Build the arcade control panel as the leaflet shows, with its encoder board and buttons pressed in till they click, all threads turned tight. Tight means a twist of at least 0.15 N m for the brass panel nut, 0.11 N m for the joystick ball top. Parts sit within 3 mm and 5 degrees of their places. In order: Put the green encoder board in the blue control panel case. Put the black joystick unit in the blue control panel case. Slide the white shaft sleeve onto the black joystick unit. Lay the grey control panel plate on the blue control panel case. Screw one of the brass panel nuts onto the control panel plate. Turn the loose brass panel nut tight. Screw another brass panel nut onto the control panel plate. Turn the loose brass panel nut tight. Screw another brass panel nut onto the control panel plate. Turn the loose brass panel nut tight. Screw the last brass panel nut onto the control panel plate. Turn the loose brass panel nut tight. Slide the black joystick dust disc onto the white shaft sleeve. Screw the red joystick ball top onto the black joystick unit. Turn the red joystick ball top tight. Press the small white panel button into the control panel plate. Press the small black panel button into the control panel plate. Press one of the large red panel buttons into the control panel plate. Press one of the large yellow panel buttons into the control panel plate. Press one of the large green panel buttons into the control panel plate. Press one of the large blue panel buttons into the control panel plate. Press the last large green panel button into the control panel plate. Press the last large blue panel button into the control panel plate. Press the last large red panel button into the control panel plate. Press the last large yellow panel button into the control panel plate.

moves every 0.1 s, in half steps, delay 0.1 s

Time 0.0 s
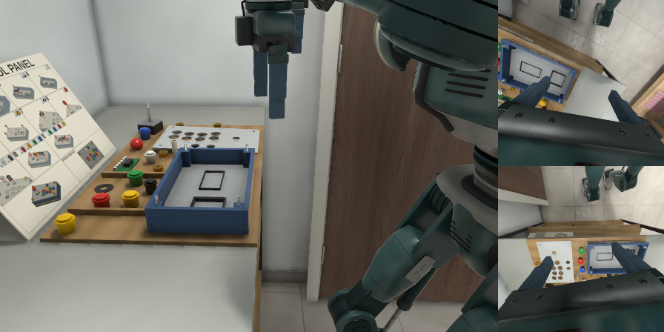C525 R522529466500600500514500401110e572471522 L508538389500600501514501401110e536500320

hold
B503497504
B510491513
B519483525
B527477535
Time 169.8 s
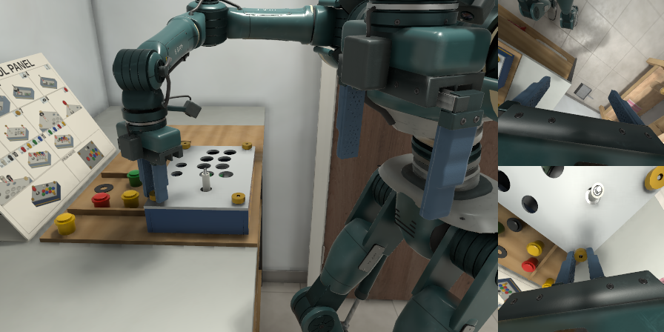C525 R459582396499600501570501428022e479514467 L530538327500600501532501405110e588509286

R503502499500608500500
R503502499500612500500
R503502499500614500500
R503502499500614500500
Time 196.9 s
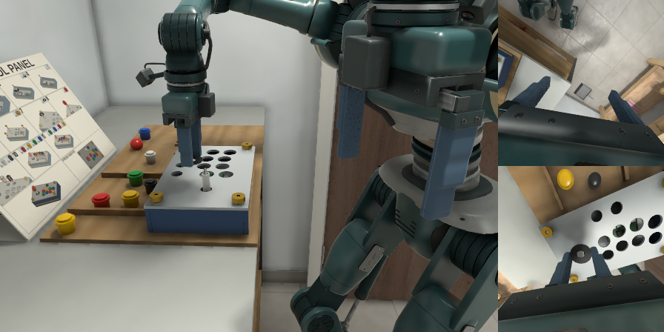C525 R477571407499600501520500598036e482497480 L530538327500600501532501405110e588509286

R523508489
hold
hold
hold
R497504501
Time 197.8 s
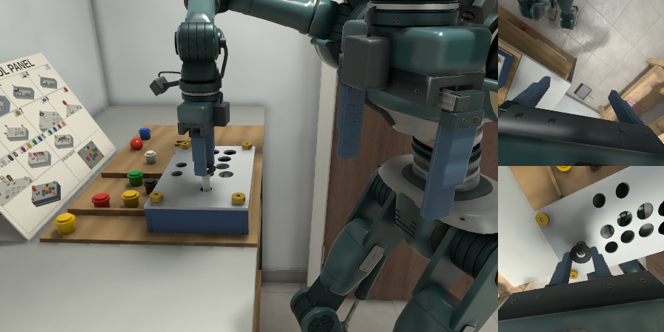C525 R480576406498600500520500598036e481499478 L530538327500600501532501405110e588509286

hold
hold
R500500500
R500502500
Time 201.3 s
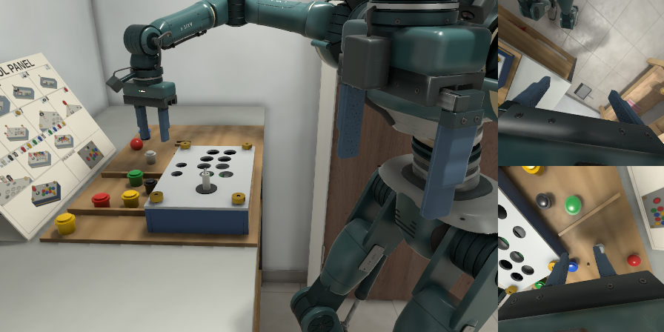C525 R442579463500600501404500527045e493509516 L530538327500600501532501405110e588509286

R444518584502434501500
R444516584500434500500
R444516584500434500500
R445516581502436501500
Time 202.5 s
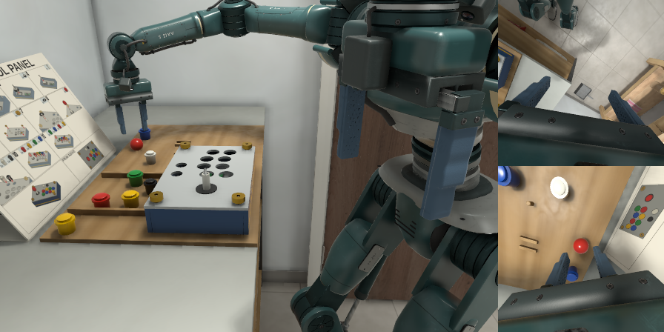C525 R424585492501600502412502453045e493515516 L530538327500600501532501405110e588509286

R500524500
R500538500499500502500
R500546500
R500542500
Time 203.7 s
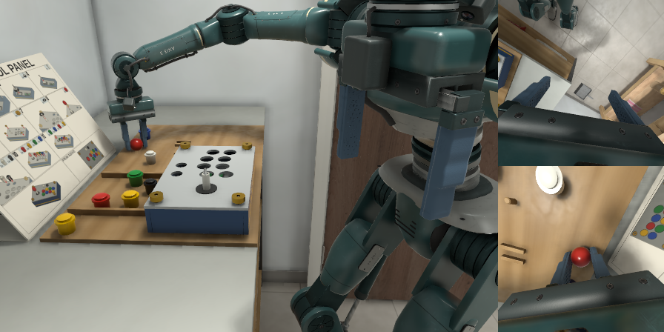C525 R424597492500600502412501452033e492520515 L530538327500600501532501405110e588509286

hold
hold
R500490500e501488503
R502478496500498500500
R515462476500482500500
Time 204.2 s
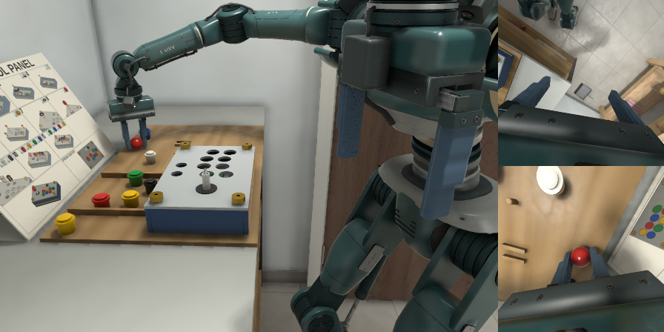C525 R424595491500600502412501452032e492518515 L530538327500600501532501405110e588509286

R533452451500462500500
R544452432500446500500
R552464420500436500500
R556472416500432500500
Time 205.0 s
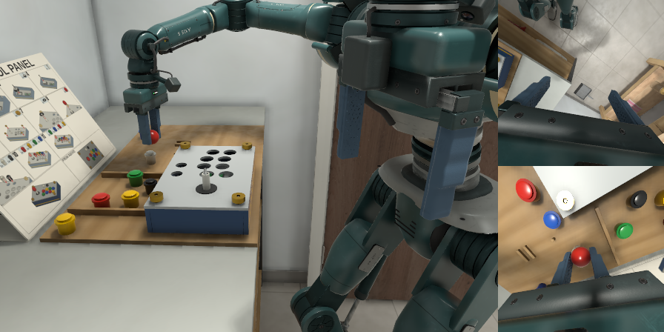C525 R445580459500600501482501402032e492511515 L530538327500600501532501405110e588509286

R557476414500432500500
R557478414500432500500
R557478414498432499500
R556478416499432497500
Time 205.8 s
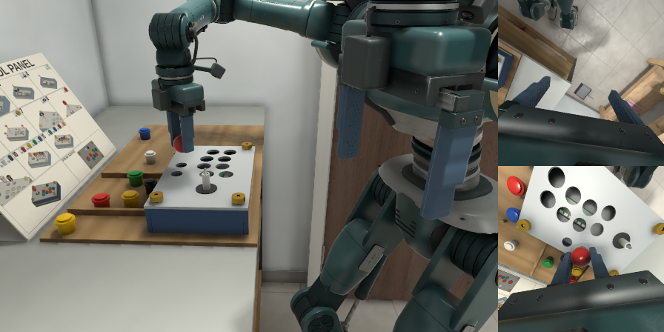C525 R470570421500600500576500435032e483505494 L530538327500600501532501405110e588509286

R553482419498434499500e484490429
R543488436500448500500
R529494456500466500500
R515498478498482499500
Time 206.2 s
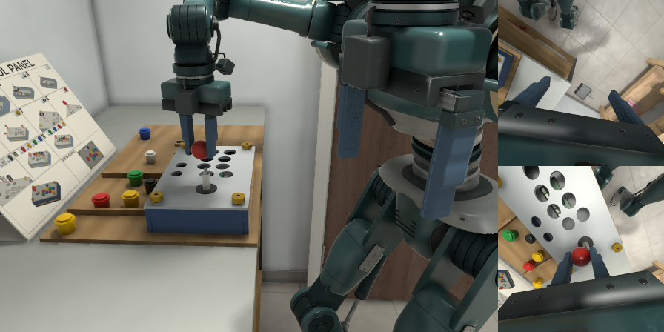C525 R479568407500600501595500469032e481503481 L530538327500600501532501405110e588509286

hold
hold
R500514500
R500528500502502501500
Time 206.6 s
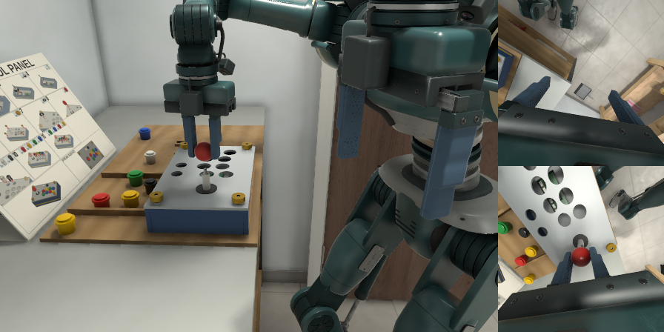C525 R480569406501600500596499471032e481504481 L530538327500600501532501405110e588509286

R500532500
R498524499
R500512500
R500504500
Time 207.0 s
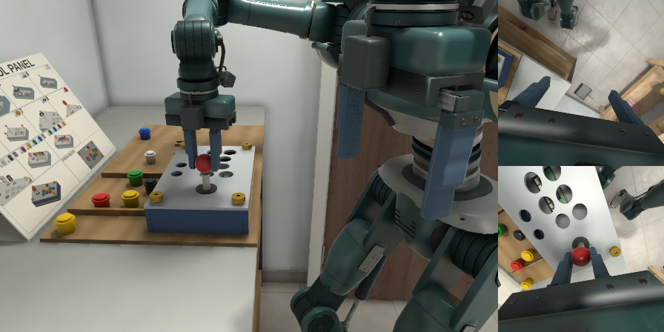C525 R480573406500600501596500471032e480506480 L530538327500600501532501405110e588509286

hold
hold
R500504500500544500504
R500504500500588500500
R500504500500606500500e502490496
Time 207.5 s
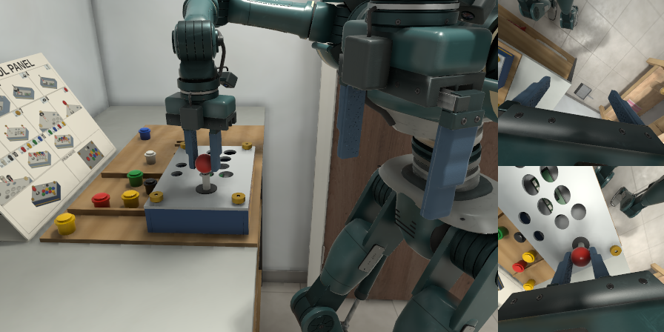C525 R480573406500600500587500451033e480506480 L530538327500600501532501405110e588509286

R500504500500606500500
R500502500500608500500
R500502500500608500500
R500502500500608500500e502490496
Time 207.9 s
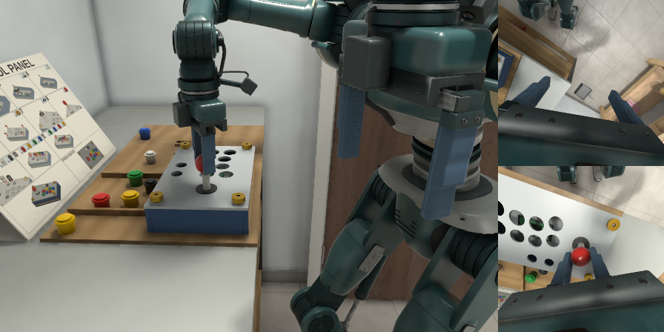C525 R480573406500600500527500404033e480504480 L530538327500600501532501405110e588509286

R500502500500608500500
R500502500500606500500
R500502500501606498500e503486495
R501502498501606498500
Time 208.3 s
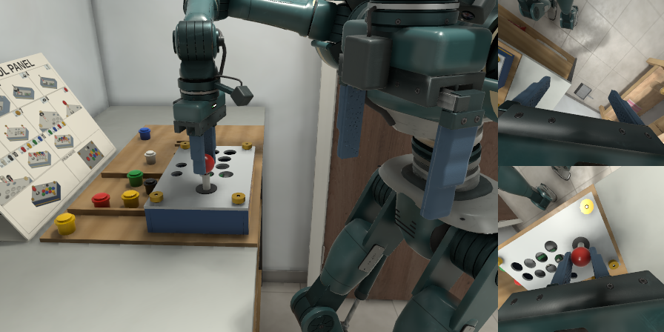C525 R480573406500600500450500413033e481501479 L530538327500600501532501405110e588509286

R501502498500606500500
R500502500500606500500
R500502500500608500500
R500502500501606498500e504484495
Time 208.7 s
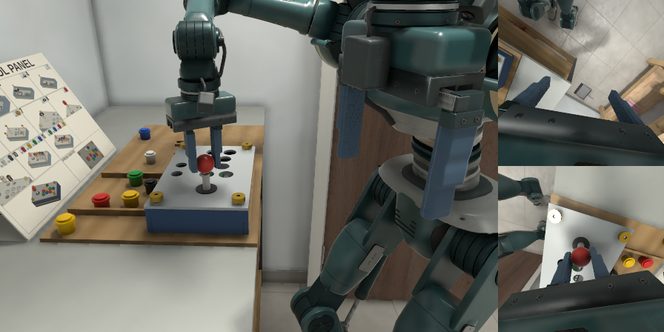C525 R480573406500600500403500475033e481499479 L530538327500600501532501405110e588509286

R501502498501606498500
R501502498501608498500
R501502498501606498500
R501502498501606498500
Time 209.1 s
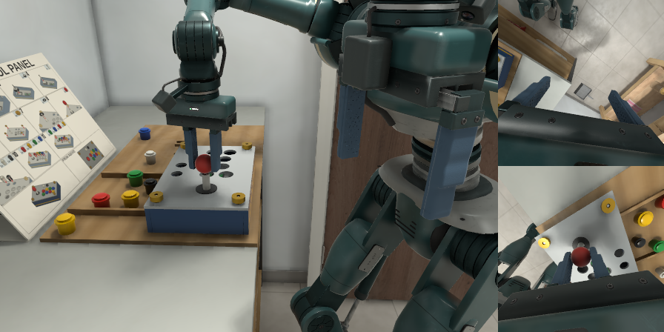C525 R479573406500600501414499551033e482496478 L530538327500600501532501405110e588509286

R503502499500606500500
R503502499500608500500e505482494
R501500498499608497500
R501500498499606497500
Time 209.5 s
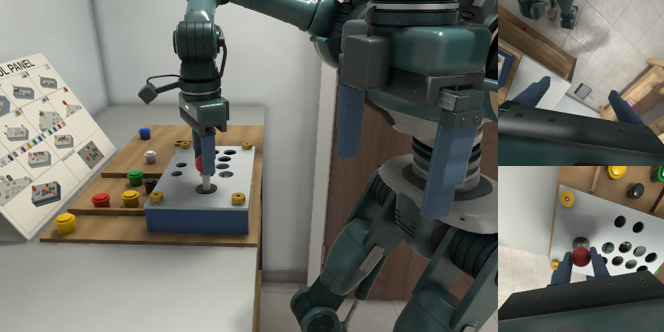C525 R480573406500600501476499597033e483492477 L530538327500600501532501405110e588509286

R501500498500606500500
R501500498500606500500
R501500498500606500500e509476491
R501500498500606500500
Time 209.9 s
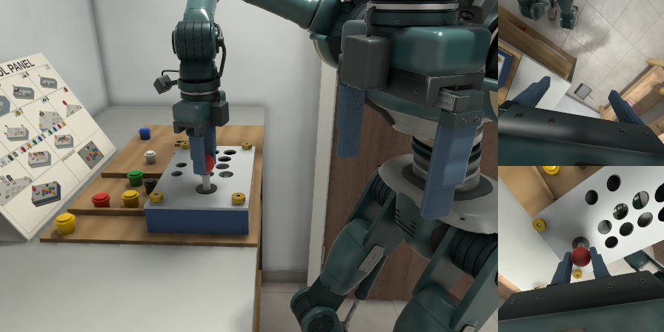C525 R480573406500600501552499585033e485488475 L530538327500600501532501405110e588509286

R501500498500600500510
R501500498500564500507
hold
hold
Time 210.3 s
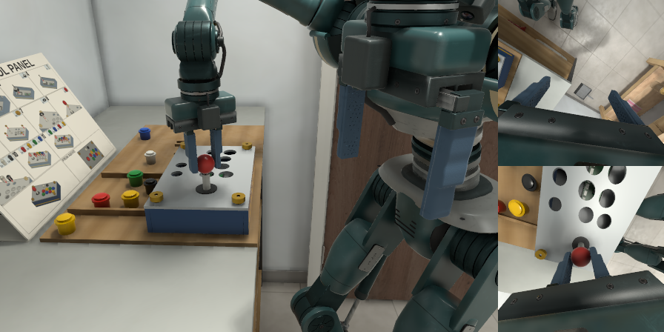C525 R479573406500600501590500543033e486485473 L530538327500600501532501405110e588509286

hold
hold
hold
hold
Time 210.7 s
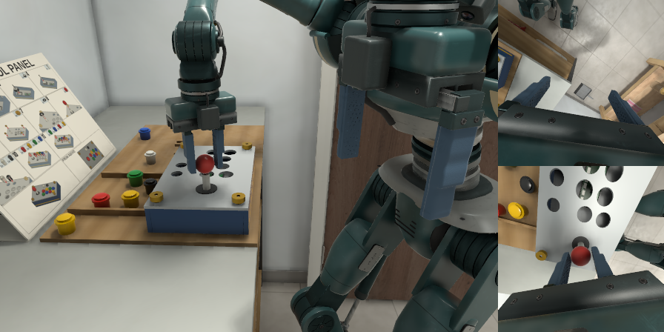C525 R480573406500600501590500543040e486485473 L530538327500600501532501405110e588509286

R499500502500494500500
R499500502500454500500
R500500500498412499500
R500500500498392499500
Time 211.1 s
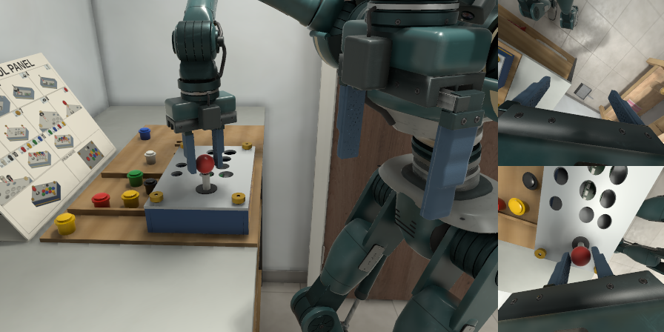C525 R480573406500600500578500563040e485488475 L530538327500600501532501405110e588509286

R499500502500388500500e494518508
R499500502500386500500
R500500500500386500500
R500500500500388500500
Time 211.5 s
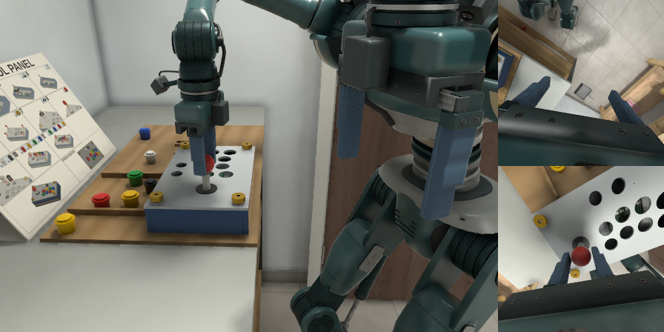C525 R480573406501600501506499600040e483492477 L530538327500600501532501405110e588509286

R500502500500388500500e496512505
R498500499498388499500
R500500500498388499500
R500500500500388500500
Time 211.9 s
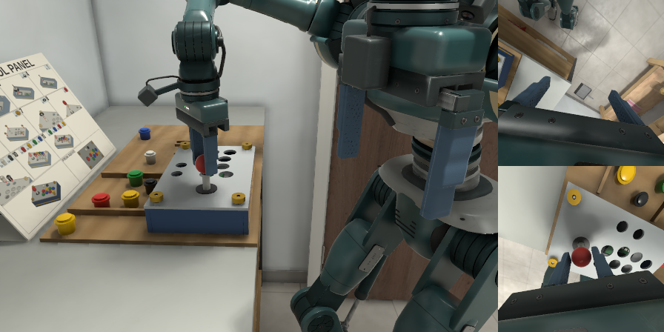C525 R480573406501600501430500572040e482496478 L530538327500600501532501405110e588509286

R500500500499388502500e497512503
R500500500498388499500
R500500500498386499500
R500500500500386500500e498508504
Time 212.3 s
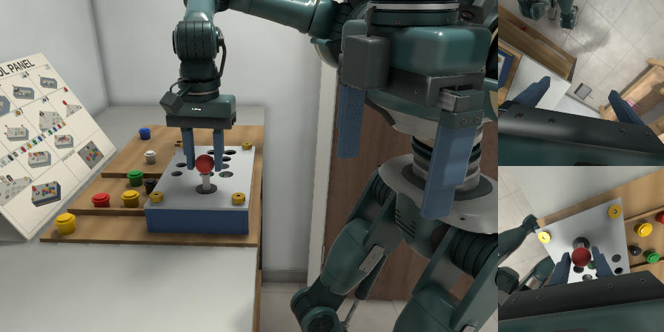C525 R480573406500600500400500496040e481499479 L530538327500600501532501405110e588509286

R500500500500388500500
R500500500500388500500
R500500500498388499500
R500500500498388499500e498508504
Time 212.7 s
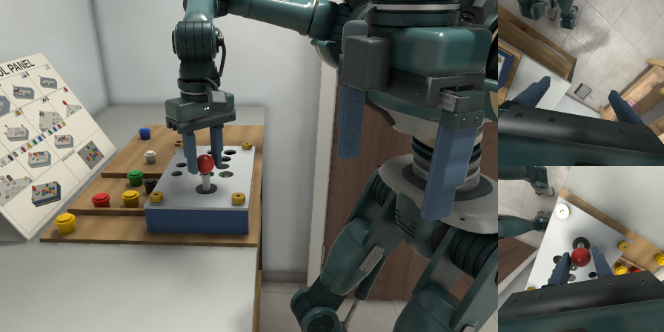C525 R480573406500600500436500423040e481502479 L530538327500600501532501405110e588509286

R500500500500388500500
R500500500500388500500
R500502500500386500500
R499500502500386500500e499506502
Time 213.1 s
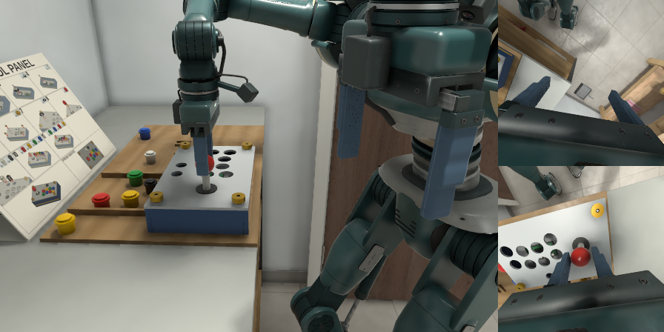C525 R480573406500600500514500401040e480504480 L530538327500600501532501405110e588509286

R500500500500388500500
R501500498498388499500
R500500500498394499500
R499500502500434500500e500500500
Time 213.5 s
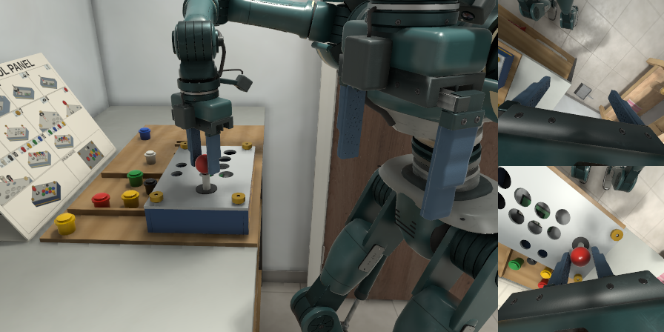C525 R480573406501600500583499444040e480506480 L530538327500600501532501405110e588509286

R500500500500476500500
hold
hold
R500500500500500500487
hold
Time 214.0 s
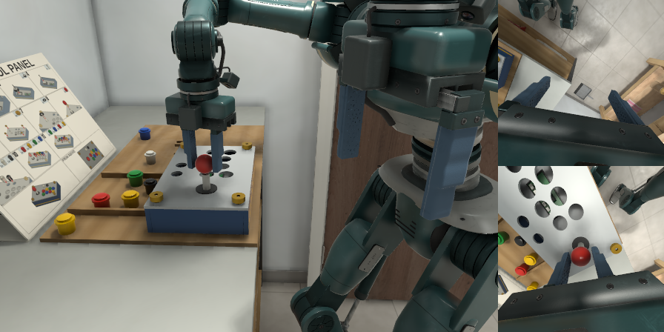C525 R480573406501600500592499461040e480506480 L530538327500600501532501405110e588509286

hold
hold
R500500500500508500500
R500500500500544500500
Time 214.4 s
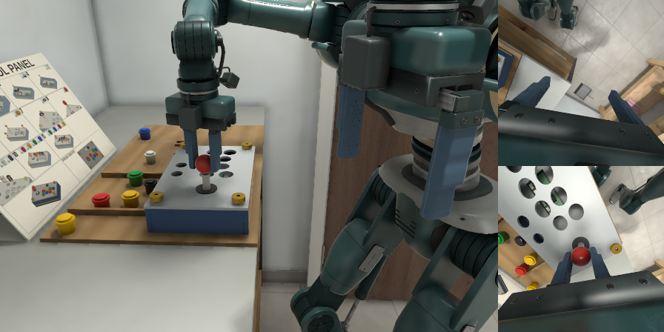C525 R480573406501600500592499461033e480506480 L530538327500600501532501405110e588509286

R500500500502582501500
R500500500502600501500
R500500500500604500500e502490496
R500500500500606500500
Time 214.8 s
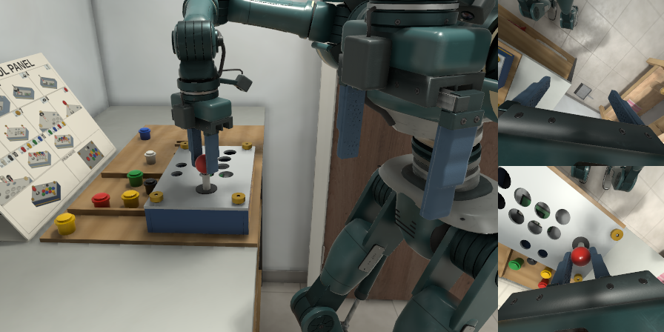C525 R480573406500600500554500416033e480504480 L530538327500600501532501405110e588509286

R502500501500604500500
R502500501501604498500
R500502500501604498500e503486499
R500502500503604499500
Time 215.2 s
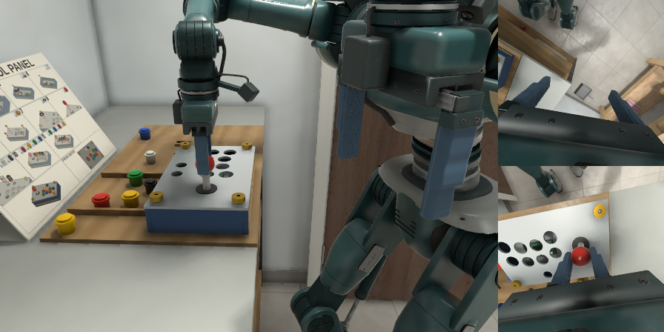C525 R479573406500600500480500402033e481502480 L530538327500600501532501405110e588509286

R502502501503604499500
R502502501501606498500
R502502501501604498500
R502502501501604498500e503488495
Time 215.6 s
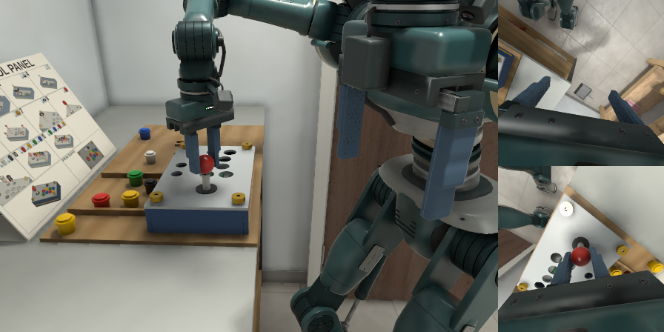C525 R479573406500600500417500445033e481500479 L530538327500600501532501405110e588509286

R503502499501604498500
R503502499501606498500
R503502499502604496500
R503502499502604496500e503486493
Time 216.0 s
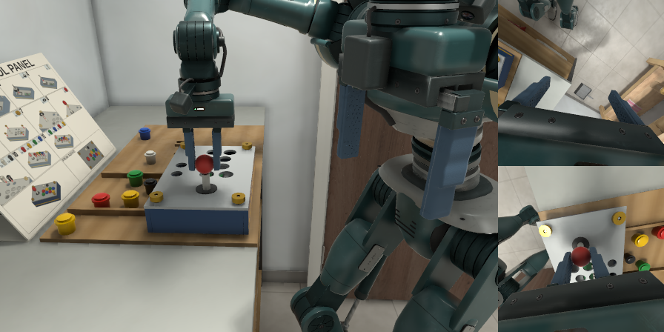C525 R479573406499600500402499519033e482498478 L530538327500600501532501405110e588509286

R503502499499604497500
R501502498499606497500
R501502498499606497500
R501502498498604499500
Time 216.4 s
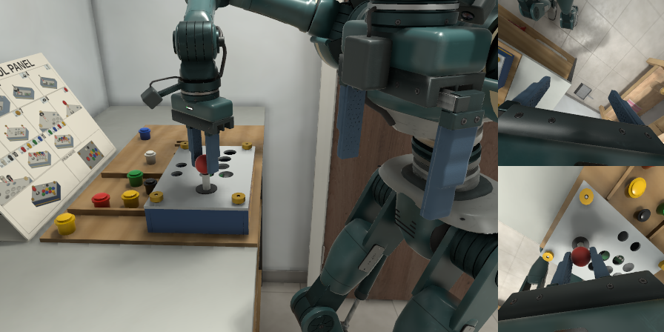C525 R480573406500600501443499582033e483494477 L530538327500600501532501405110e588509286

R501502498498604499500e506482496
R501502498498604499500
R501502498500606500500
R501502498500606500500
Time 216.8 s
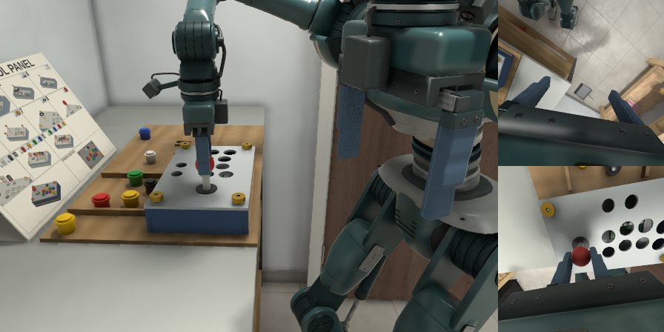C525 R480573406500600501517499598033e484491476 L530538327500600501532501405110e588509286

R501502498500604500500
R501502498500604500500
R501502498500598500510e509478489
R500502500500562500507
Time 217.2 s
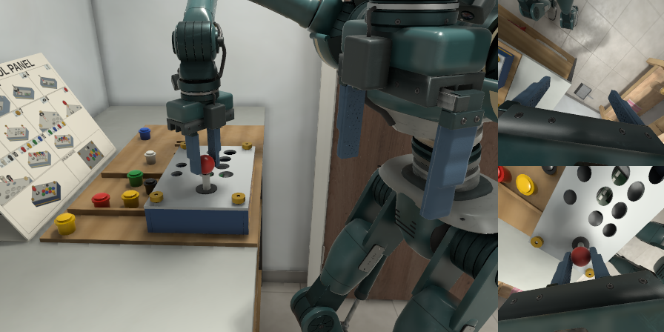C525 R480573406500600500581500558033e485487474 L530538327500600501532501405110e588509286

hold
hold
R498500499500492500500
R499500497500454500500
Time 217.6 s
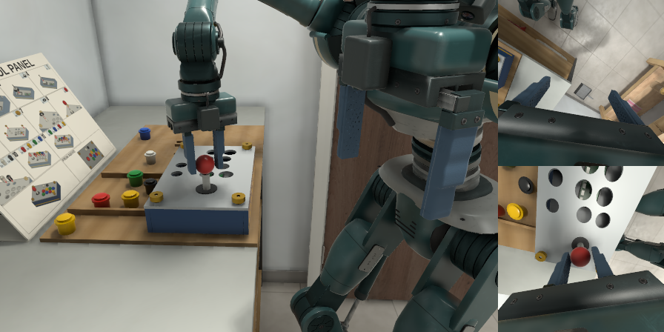C525 R480574406500600500590500543040e486486474 L530538327500600501532501405110e588509286

R500500500498412499500
R499500502498392499500
R500500500500388500500e493516510
R500500500499386502500
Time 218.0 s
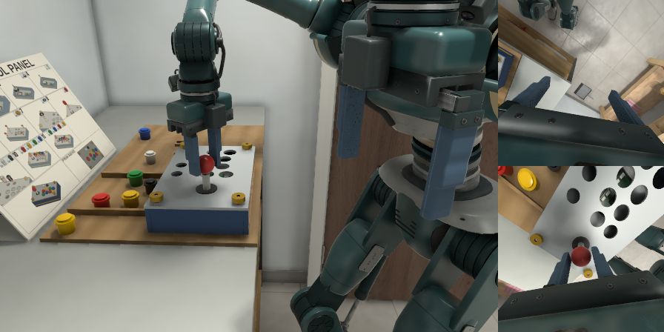C525 R480574406501600500547500588040e484490476 L530538327500600501532501405110e588509286

R500500500499386502500
R500500500500388500500
R500500500498388499500e496514505
R500500500498388499500
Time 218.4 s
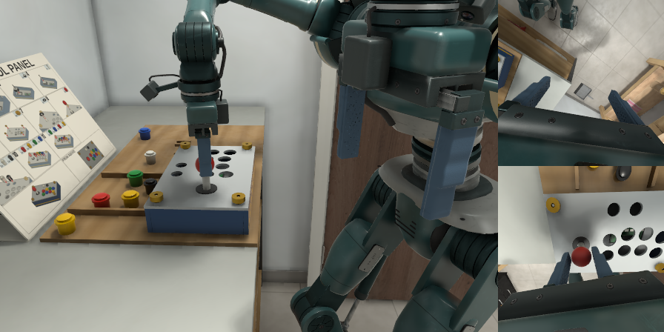C525 R480574406500600500466500594040e483494477 L530538327500600501532501405110e588509286

R500500500500388500500
R500500500500388500500
R500500500498388499500
R499500502498388499500e497510505
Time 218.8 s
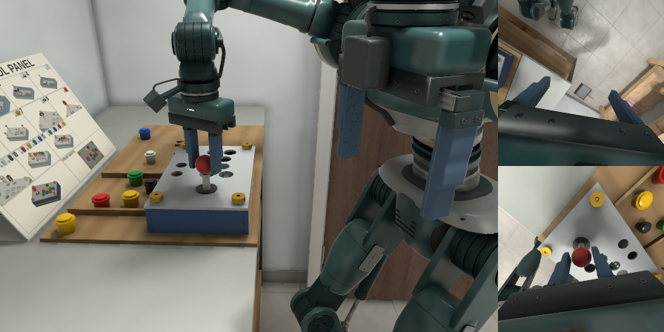C525 R480574406501600501407500537040e481498478 L530538327500600501532501405110e588509286

R500500500499386502500
R500500500499386502500
R500500500500388500500
R500500500498388499500e498510504
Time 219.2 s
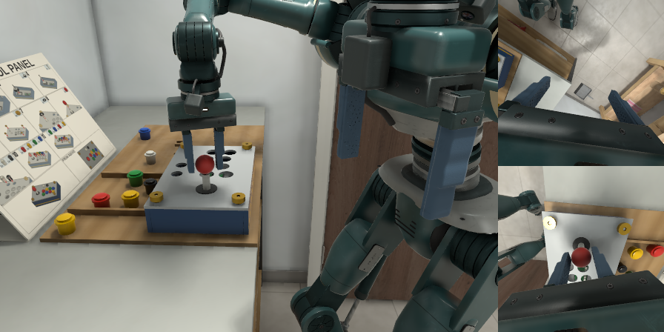C525 R480574406500600501410500456040e481501479 L530538327500600501532501405110e588509286

R500500500498388499500
R500500500500388500500
R500500500500386500500e498508499
R500500500500388500500
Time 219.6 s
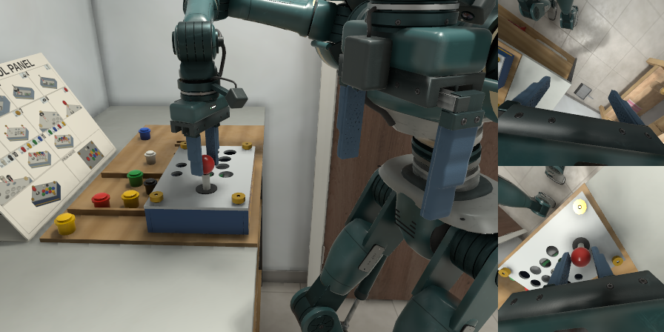C525 R480574406500600501472501404040e481503479 L530538327500600501532501405110e588509286

R500500500500388500500
R500500500498388499500
R500500500498388499500e499506502
R500500500500388500500
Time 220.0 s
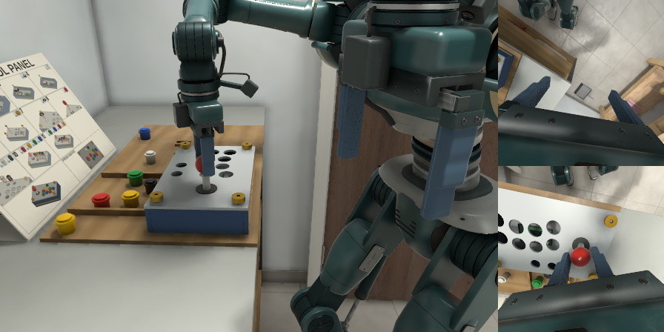C525 R480574406501600500553500415040e480505480 L530538327500600501532501405110e588509286

R500500500499394502500
R500500500500434500500
R499500502500476500500
hold
